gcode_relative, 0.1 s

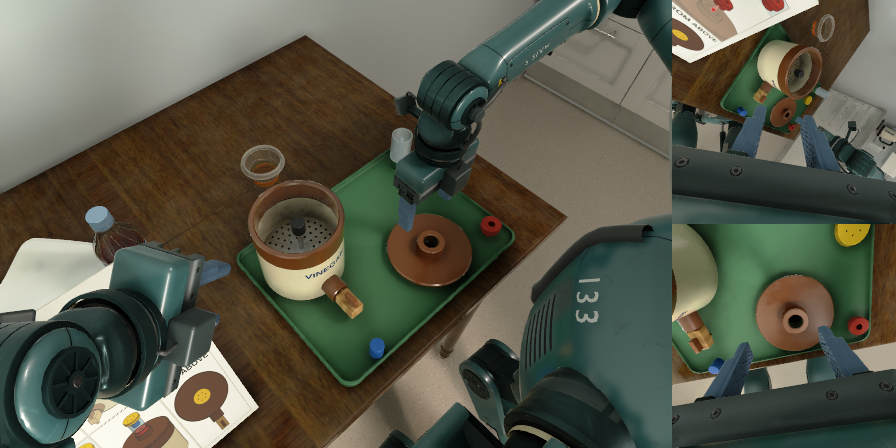R 363 -62 140, 0 0 -100, 0 -100 0, 75. L 358 272 303, 34 -55 -76, 38 -66 65, 40. Base. Camera 123 305 707, 44 -36 -82, -65 -76 -2

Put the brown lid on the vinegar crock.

T1 G91 G1 X-3.0 Y-4.0 Z-17.5 A0.1 B-0.2 C0.0 S75.3
